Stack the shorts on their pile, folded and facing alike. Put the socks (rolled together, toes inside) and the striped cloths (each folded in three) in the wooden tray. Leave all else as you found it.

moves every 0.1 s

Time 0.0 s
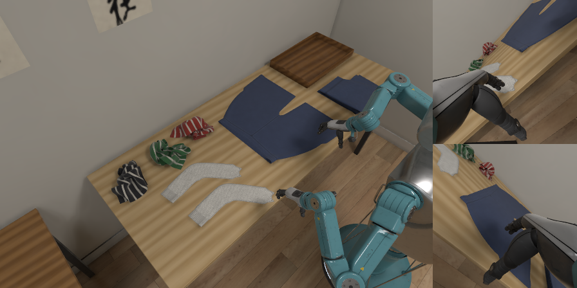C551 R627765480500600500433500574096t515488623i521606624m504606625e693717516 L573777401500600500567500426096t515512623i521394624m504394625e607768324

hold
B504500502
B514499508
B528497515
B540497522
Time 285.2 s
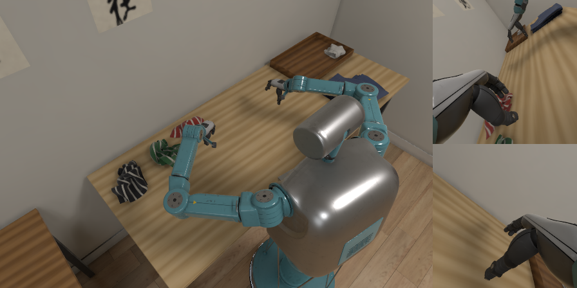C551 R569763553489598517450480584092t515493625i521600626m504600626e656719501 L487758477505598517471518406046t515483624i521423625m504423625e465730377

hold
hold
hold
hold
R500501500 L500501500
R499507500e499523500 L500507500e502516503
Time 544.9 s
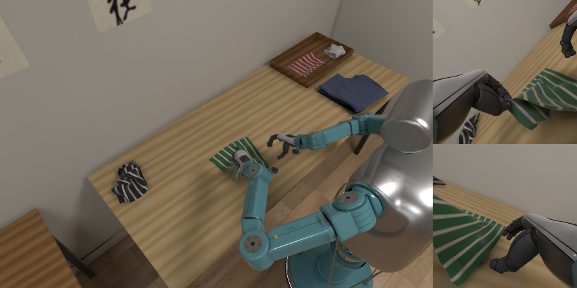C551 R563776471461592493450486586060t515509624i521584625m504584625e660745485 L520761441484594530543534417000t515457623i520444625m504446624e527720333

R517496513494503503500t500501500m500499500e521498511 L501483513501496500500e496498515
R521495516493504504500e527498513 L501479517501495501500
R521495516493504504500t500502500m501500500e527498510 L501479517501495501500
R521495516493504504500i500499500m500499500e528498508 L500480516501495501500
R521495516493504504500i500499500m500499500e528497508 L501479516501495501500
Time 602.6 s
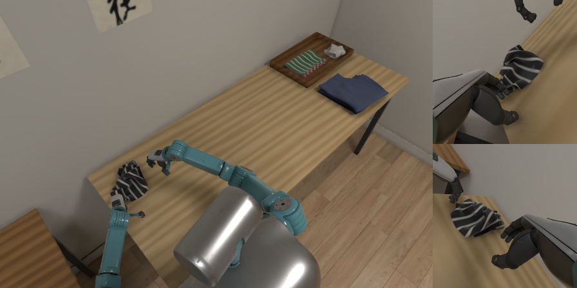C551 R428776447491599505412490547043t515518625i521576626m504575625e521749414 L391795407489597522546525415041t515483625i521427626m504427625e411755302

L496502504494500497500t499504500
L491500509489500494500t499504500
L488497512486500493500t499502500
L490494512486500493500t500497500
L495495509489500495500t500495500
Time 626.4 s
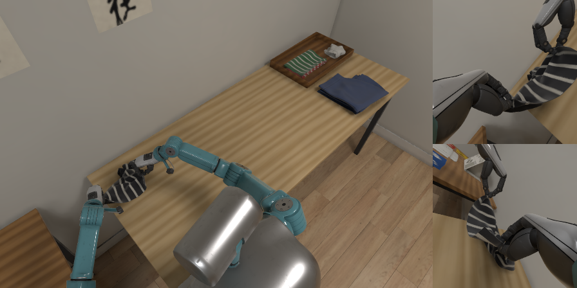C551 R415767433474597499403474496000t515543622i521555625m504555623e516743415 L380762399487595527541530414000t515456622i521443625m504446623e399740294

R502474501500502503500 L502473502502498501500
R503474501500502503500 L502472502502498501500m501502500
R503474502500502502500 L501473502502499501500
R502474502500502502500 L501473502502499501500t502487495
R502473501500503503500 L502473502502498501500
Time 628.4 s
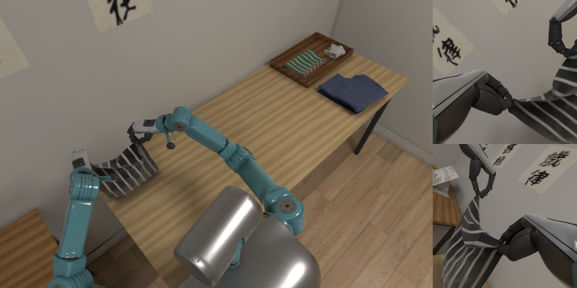C551 R421712433456589506411455512000t515543622i521555625m504555623e518725422 L385704400476589539547546425000t515455622i522443625m505448623e397716305

L501495500
hold
hold
R500500500
R500498499 L500498500
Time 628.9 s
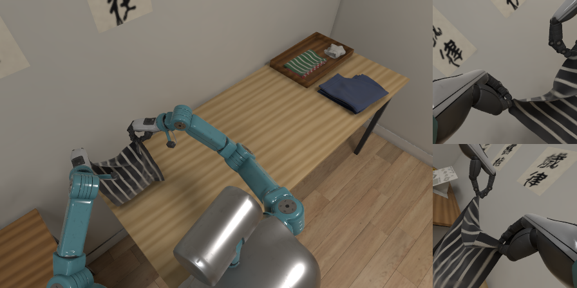C551 R422709432455589506412455512000t515543622i521555625m504555623e518725423 L386702400475589539547546425000t515455622i522443625m505448623e397715305

R500491499500500501500e499494497 L501491499501500501500e504498503
R501482499e498486493 L501481499e509494506
R502475499e498478491 L502474498e513489508
R501473499e497474491 L501474499e514486509
R499475500e497475491 L499476501e513485508
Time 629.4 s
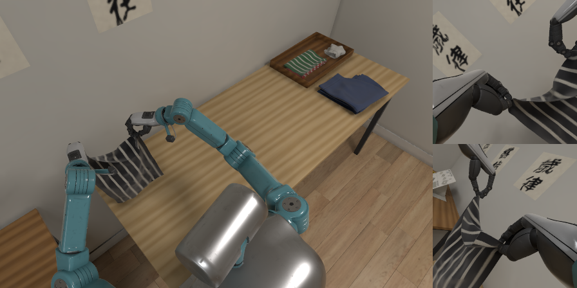C551 R422699432454589506412454512000t515543622i521555625m504555623e517716419 L387692399475588540547548425000t515455622i522443625m505448623e402711309

R499480501e498478492 L498481501e513486507
R499488501e500483492 L499487501e512490504
R499496501e499493494 L500496501e509498504
L500501501500500500500e505503504
hold
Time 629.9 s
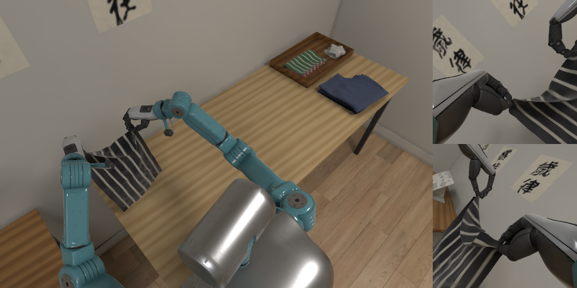C551 R422694432455589506412454512000t515543622i521555625m504555623e517710416 L386686399475588540547547425000t515455622i522443625m505448623e407708311

hold
R501498499
hold
hold
hold
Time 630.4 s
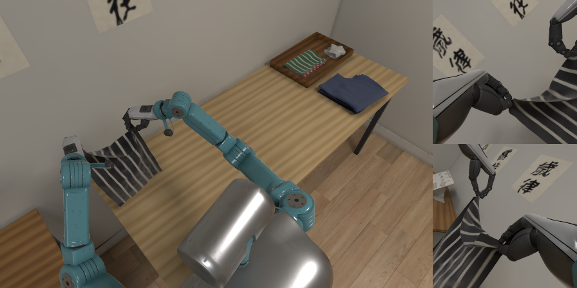C551 R421694432454589506412454512000t515543622i521555625m504555623e517710416 L386686400475588540547547425000t515455622i522443625m505448623e407708311

hold
hold
hold
hold
hold
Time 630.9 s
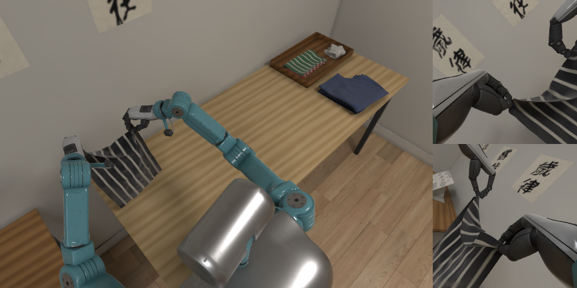C551 R421694432454589506412454512000t515543622i521555625m504555623e517710416 L386686400475588540547547425000t515455622i522443625m505448623e407708311

hold
hold
hold
hold
hold
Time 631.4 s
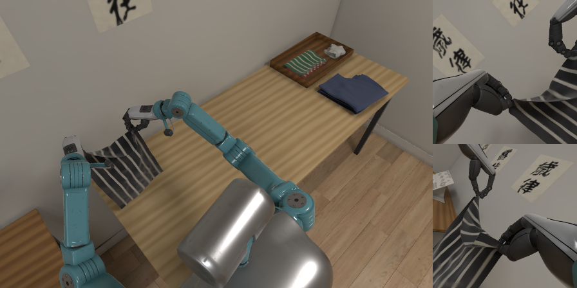C551 R421694432454589506412454512000t515543622i521555625m504555623e517710416 L386686400475588540547547425000t515455622i522443625m505448623e407708311

hold
hold
hold
hold
hold
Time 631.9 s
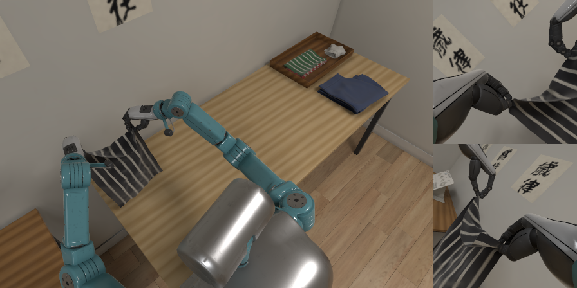C551 R421694432454589506412454512000t515543622i521555625m504555623e517710416 L386686400475588540547547425000t515455622i522443625m505448623e407708311

hold
hold
hold
hold
hold
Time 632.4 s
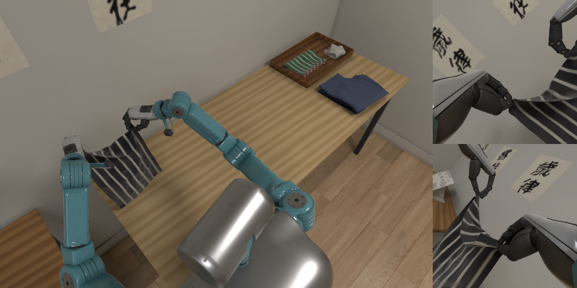C551 R421694432454589506412454512000t515543622i521555625m504555623e517710416 L386686400475588540547547425000t515455622i522443625m505448623e407708311

hold
hold
hold
hold
hold
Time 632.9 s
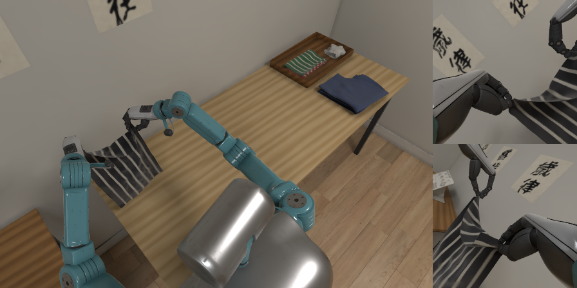C551 R421694432454589506412454512000t515543622i521555625m504555623e517710416 L386686400475588540547547425000t515455622i522443625m505448623e407708311

hold
hold
hold
hold
hold
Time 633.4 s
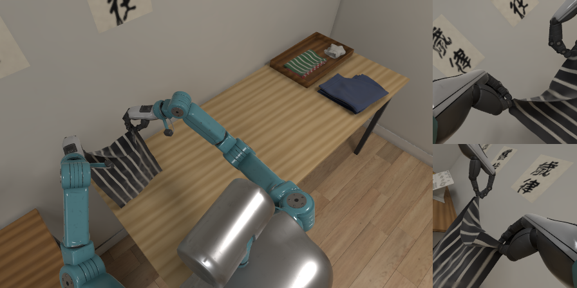C551 R421694432454589506412454512000t515543622i521555625m504555623e517710416 L386686400475588540547547425000t515455622i522443625m505448623e407708311

hold
hold
hold
hold
hold
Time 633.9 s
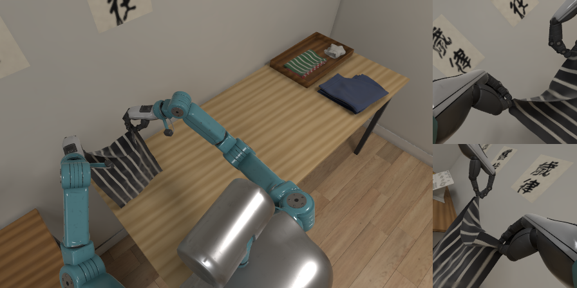C551 R421694432454589506412454512000t515543622i521555625m504555623e517710416 L386686400475588540547547425000t515455622i522443625m505448623e407708311

hold
hold
hold
hold
hold
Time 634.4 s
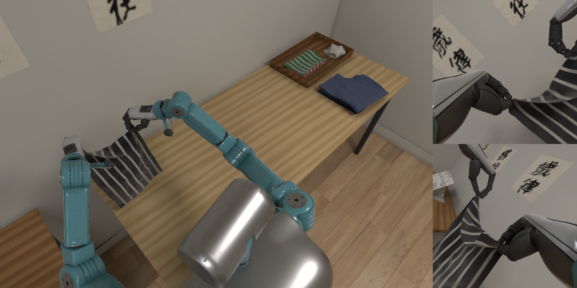C551 R421694432454589506412454512000t515543622i521555625m504555623e517710416 L386686400475588540547547425000t515455622i522443625m505448623e407708311

hold
hold
hold
hold
hold
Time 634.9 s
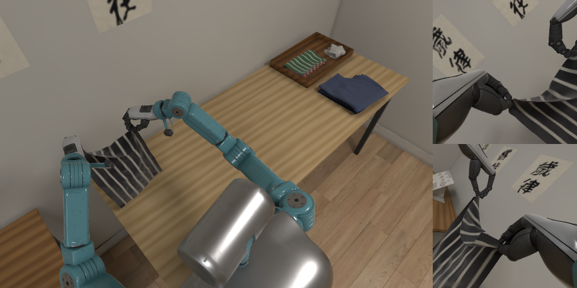C551 R421694432454589506412454512000t515543622i521555625m504555623e517710416 L386686400475588540547547425000t515455622i522443625m505448623e407708311

hold
hold
B500499500
B499495500
B498488500
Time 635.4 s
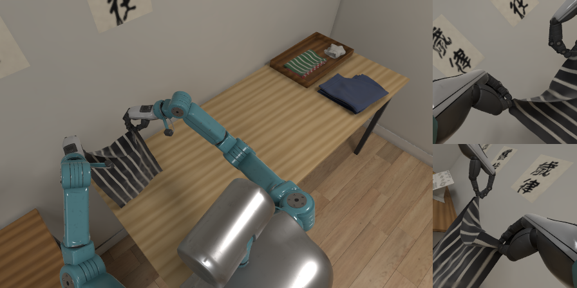C551 R422694433455589506412454512000t515543622i521555625m504555623e517710417 L386686400475588540547547425000t515455622i522443625m505448623e408708312

B496480499
B495473499
B494467499
B493462499
L500500501 B491456498
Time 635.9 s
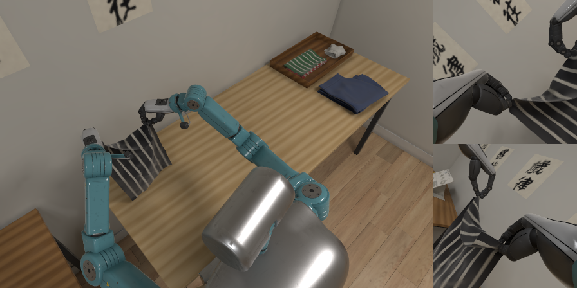C551 R436694442455589506412454512000t515543622i521555625m504555623e531710425 L400686409475588540547547425000t515455622i522443625m505448623e421708321

B490450498
B490446498
B489442498
B488438498
B488435498
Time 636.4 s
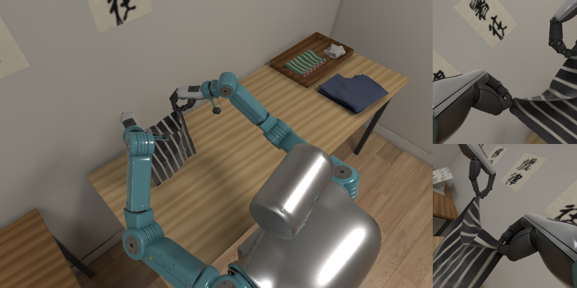C551 R463694459455589507412454513000t515543622i521555625m504555623e558710442 L427687427475588540546547425000t515455622i522443625m505448623e447708339

B487433498
B487431498
B487431498
B487431497
B487431497
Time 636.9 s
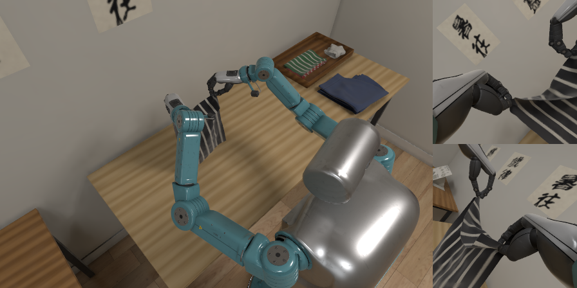C551 R497694481455589507412454514000t515543622i521555625m504555623e592710463 L461686449475588540545547424000t515455622i522443625m505448623e480708360

B487432498
B487435498
B488438498
B489441498
B490444498
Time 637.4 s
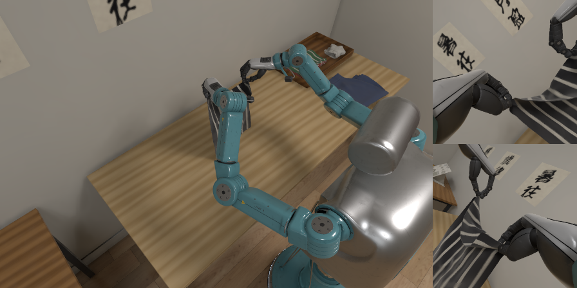C551 R529694501455589507412454514000t515543622i521555625m504555623e624710482 L492686469476588541545547424000t515455622i522443625m505448623e511708380

B490449498
B491455498
B492460499
R498500499500500499500 B494466499
B495473499
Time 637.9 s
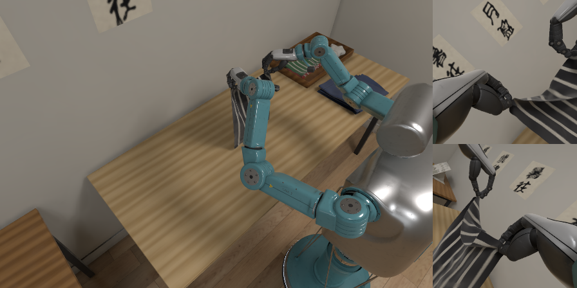C551 R551694514455589507412454515000t515543622i521555625m504555623e645710495 L514686483476588541544547424000t515455622i522443625m505448623e532708394

R499500500 B496479499
B497486500
B499493500
hold
hold
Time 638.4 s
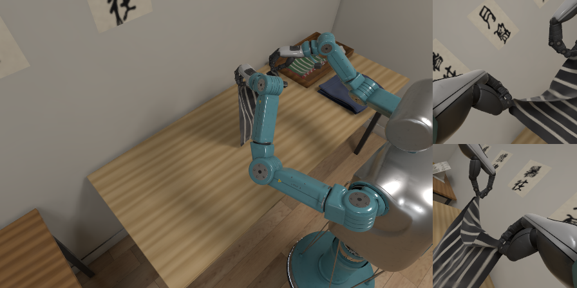C551 R557694518455589507412455515000t515543622i521555625m504555623e651710498 L520686487476588541544547424000t515455622i522443625m505448623e538708398

hold
hold
hold
hold
hold
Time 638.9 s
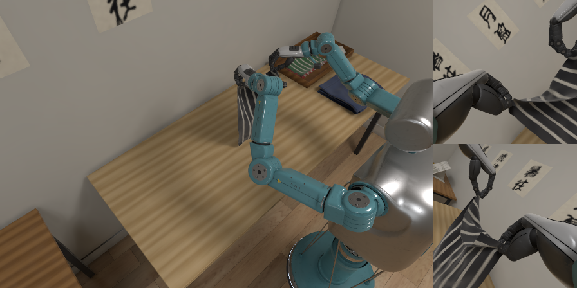C551 R557694518455589507412455515000t515543622i521555625m504555623e651710498 L520686487476588541544547424000t515455622i522443625m505448623e538708398

hold
hold
hold
hold
hold
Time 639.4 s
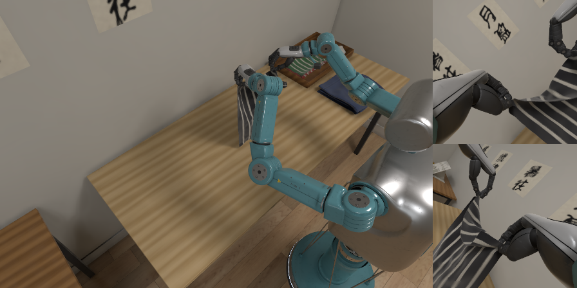C551 R557694518455589507412455515000t515543622i521555625m504555623e651710498 L520686487476588541544547424000t515455622i522443625m505448623e538708398

hold
hold
hold
hold
hold
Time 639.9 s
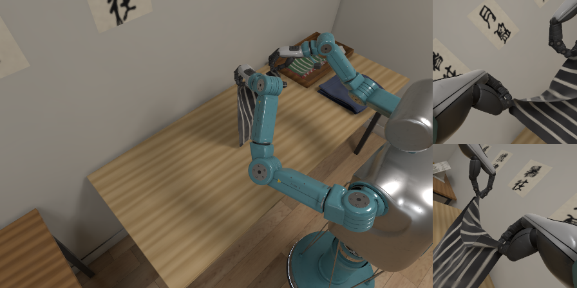C551 R557694518455589507412455515000t515543622i521555625m504555623e651710498 L520686487476588541544547424000t515455622i522443625m505448623e538708398

hold
hold
hold
hold
hold
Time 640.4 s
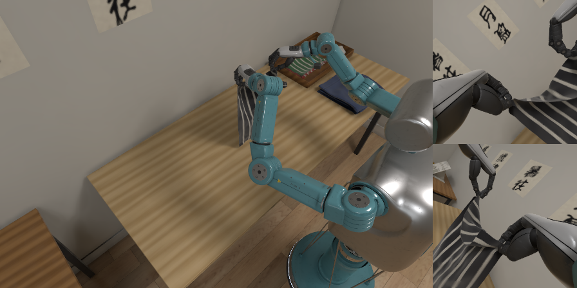C551 R557694518455589507412455515000t515543622i521555625m504555623e651710498 L520686487476588541544547424000t515455622i522443625m505448623e538708398

hold
hold
hold
hold
hold
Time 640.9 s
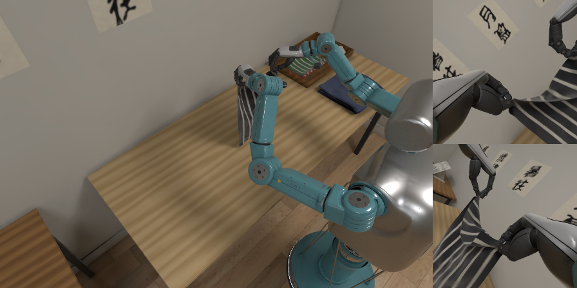C551 R557694518455589507412455515000t515543622i521555625m504555623e651710498 L520686487476588541544547424000t515455622i522443625m505448623e538708398

hold
hold
hold
hold
hold
